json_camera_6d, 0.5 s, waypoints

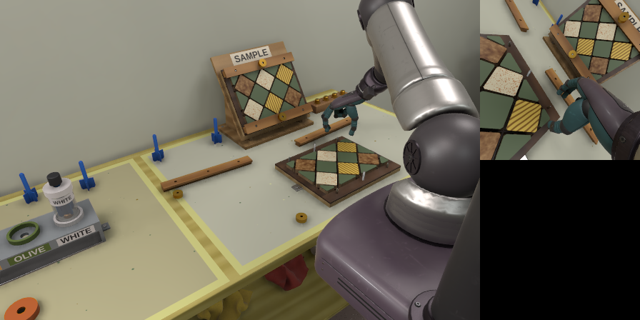R 322 -99 1164, 4 85 53, -88 -22 43, 61, tips 15 9 125, 24 85 125, 6 85 125, -10 41 61, -22 39 56. Base. Camera 610, -4 -84 -53
{"arm": {"position": [0.322, -0.099, 1.164], "rotation": [-0.479, 0.484, -0.732, -0.877, -0.224, 0.426], "gripper": 0.061, "thumb": [0.015, 0.009, 0.125], "index": [0.024, 0.085, 0.125], "middle": [0.006, 0.085, 0.125], "ring": [-0.010, 0.041, 0.061], "little": [-0.022, 0.039, 0.056]}, "base": [0.000, 0.000, 0.000]}

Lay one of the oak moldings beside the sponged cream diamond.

{"arm": {"position": [0.305, -0.136, 1.242], "rotation": [-0.797, 0.355, -0.488, -0.602, -0.408, 0.686], "gripper": 0.062, "thumb": [0.015, 0.009, 0.125], "index": [0.024, 0.085, 0.125], "middle": [0.006, 0.085, 0.125], "ring": [-0.010, 0.040, 0.066], "little": [-0.021, 0.038, 0.059]}, "base": [0.000, 0.000, 0.000]}
